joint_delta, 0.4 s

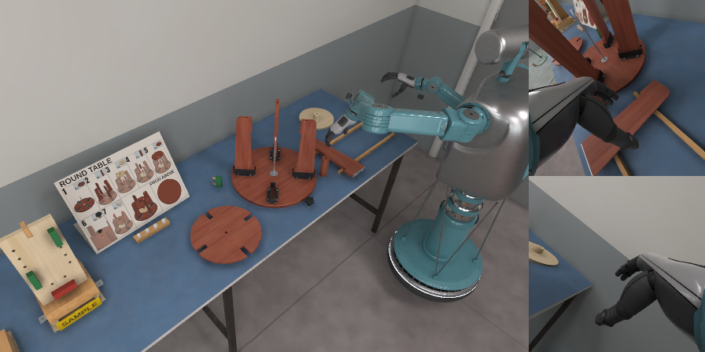R joints 20 18 -9 105 27 -33 -2, 618 -201 138, 63 23 -74, 73 17 67, 84, tips 15 -3 124, 21 96 126, 4 96 125. L joints 107 50 -116 104 65 -80 144, 539 312 122, 16 -26 -95, -19 -96 23, 84, tips 15 3 125, 21 -96 126, 4 -96 126. Torso joints 255. Base. Camera -247 1498 1216, 52 -49 -70, -68 -74 2

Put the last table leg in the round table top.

R500500499498501502499500t500500500i500501500 L453361458380564372565501t500500500i500500500m500499500 T501
